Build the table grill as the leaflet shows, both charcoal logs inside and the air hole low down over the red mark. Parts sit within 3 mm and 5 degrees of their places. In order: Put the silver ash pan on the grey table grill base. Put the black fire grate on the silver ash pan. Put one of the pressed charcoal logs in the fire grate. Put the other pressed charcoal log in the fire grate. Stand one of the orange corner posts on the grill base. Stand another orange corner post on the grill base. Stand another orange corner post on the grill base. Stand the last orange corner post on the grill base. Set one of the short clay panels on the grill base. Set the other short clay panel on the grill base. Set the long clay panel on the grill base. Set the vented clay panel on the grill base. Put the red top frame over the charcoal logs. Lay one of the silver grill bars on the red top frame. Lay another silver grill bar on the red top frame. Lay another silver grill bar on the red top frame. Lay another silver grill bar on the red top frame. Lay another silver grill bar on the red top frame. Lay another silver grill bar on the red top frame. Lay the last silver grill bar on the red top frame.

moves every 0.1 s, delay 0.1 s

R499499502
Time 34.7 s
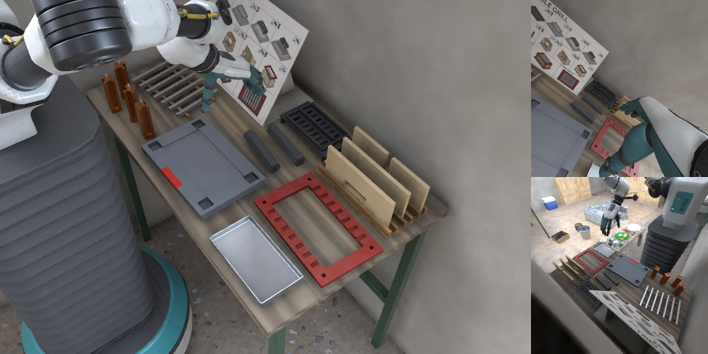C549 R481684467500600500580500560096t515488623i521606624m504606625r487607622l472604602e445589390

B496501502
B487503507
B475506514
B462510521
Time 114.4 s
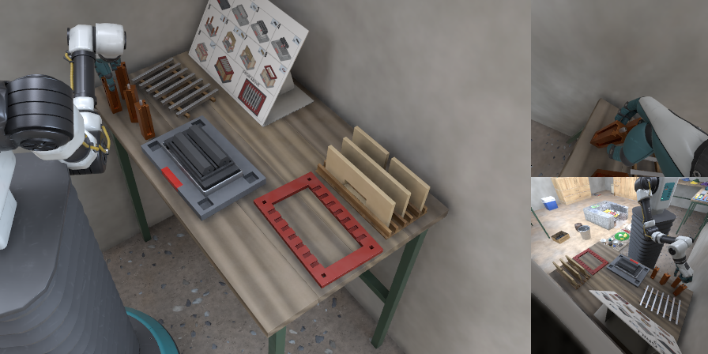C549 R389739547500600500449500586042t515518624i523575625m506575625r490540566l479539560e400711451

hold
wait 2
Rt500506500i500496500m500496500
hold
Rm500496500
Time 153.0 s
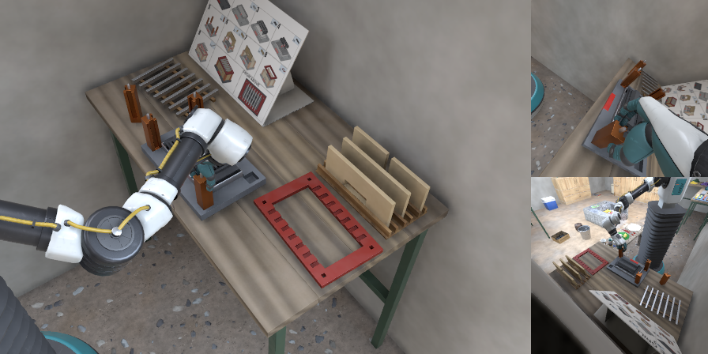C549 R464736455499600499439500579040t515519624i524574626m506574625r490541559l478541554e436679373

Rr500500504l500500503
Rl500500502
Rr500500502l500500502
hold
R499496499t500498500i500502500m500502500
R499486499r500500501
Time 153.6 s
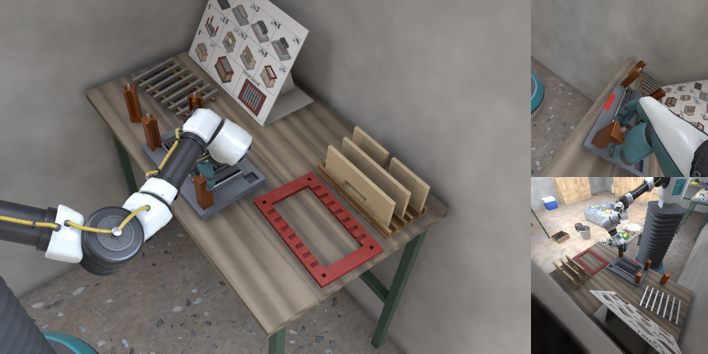C549 R464736455499600499439500579039t515520624i524574626m506574625r490540565l479539559e436679373

R498475501500501500500
R493466507500503500500
R487464516500505500500
R478472529500507500500
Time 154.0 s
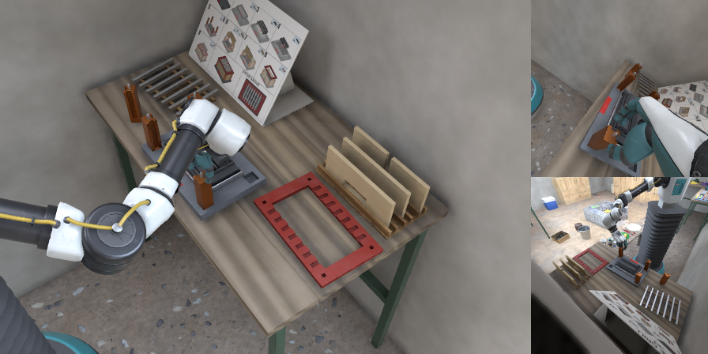C549 R463728456499600499441500580042t515518624i524576626m506575625r490540566l479539559e439674371

R471483541500508500500
R467491547500509500500
R466493549500509500500
R467495547500509499500
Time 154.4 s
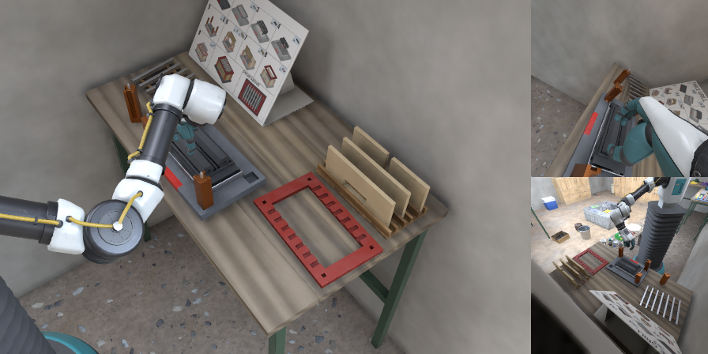C549 R452720471499600499450500587042t515518624i524576626m506576625r490540566l479539559e433683381

R467497546501510499500
R466498546501510499500
R467499545500510499500
R467500546500510499500
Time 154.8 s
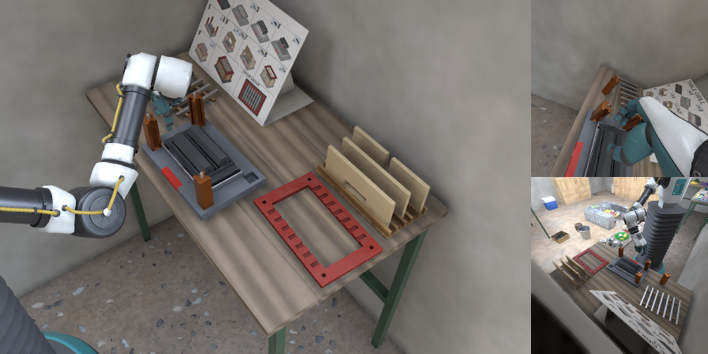C549 R438719491499600500463500593042t515518624i524576626m506576625r490540566l479539559e418695401

R468501545500509499500
R467502546501509499500
R467502546501510499500
R467505545500510499500
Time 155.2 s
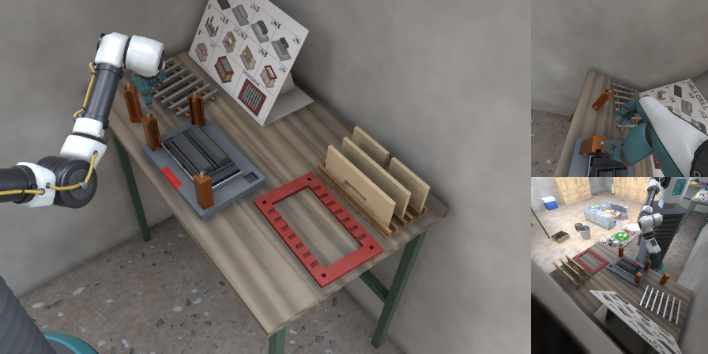C549 R424720511499600500476500597042t515518624i524576626m506576625r490540566l479539559e400696421

R469507544500509499500
R472510540501508499500
R476512534501508499500
R484516522501506499500
